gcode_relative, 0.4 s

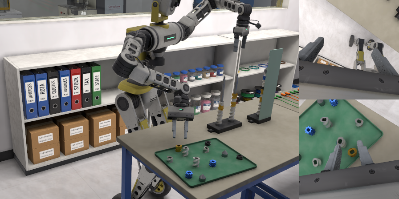R 419 -394 79, 35 -57 -75, -86 -52 0, 36. L 378 317 332, 0 0 -100, 0 -100 0, 110. Base. Camera 1030 -1572 741, -51 78 -36, 83 56 4

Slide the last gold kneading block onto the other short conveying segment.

T1 G91 G1 X-0.8 Y-0.9 Z-31.9
